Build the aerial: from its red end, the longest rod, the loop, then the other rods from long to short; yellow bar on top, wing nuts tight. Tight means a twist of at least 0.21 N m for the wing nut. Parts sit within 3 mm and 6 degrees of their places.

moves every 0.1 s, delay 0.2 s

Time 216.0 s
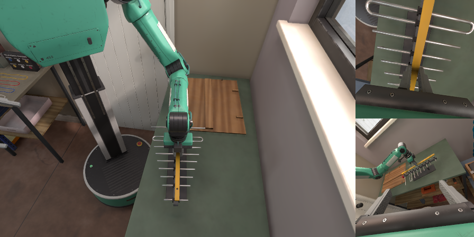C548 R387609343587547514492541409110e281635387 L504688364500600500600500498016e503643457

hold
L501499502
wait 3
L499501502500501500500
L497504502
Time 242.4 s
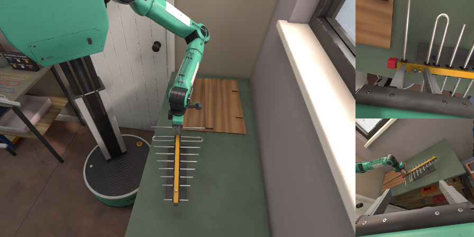C548 R387609343587547514492541409110e281635387 L505693402500600501503501400041e528618490

L499499501500448500500
L499499500500448500500e479520505
L500500500500448500500
L499500501500448500500
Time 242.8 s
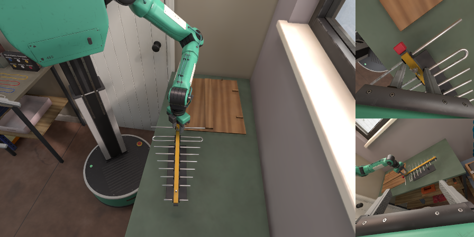C548 R387609343587547514492541409110e281635387 L504693402499600500574501432041e522624493

L499499501500448500500
L499499501501448500500
L500500500501448500500e467524499
L500500500500448499500
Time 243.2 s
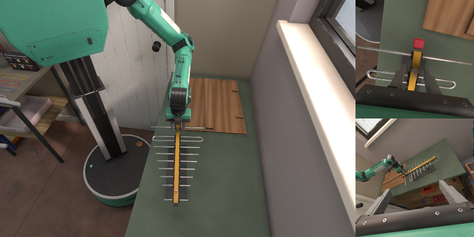C548 R387609343587547514492541409110e281636387 L504693402499600500600501505041e511633495

L499500501500448499500
L499499501500448500500
L500499501500448500500
L500499501500448499500
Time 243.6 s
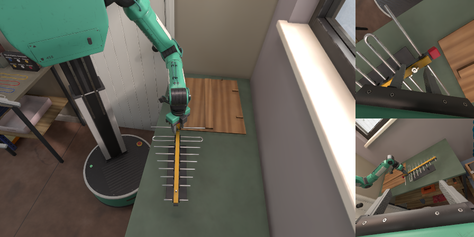C548 R387609343587547514492541409110e281635387 L504693402499600500566500575041e496643495

L500500500500448499500
L500500500500448500500
L500499501500449500500
L500499501500448499500
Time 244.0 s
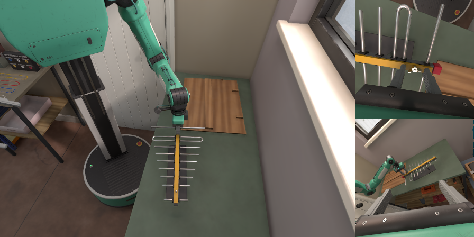C548 R387609343587547514492541409110e281636387 L504693402499600500493500600041e477652490

L499500501500448499500
L500500501500449499500e459505472
L500499501500452500500
L500499501500470500500
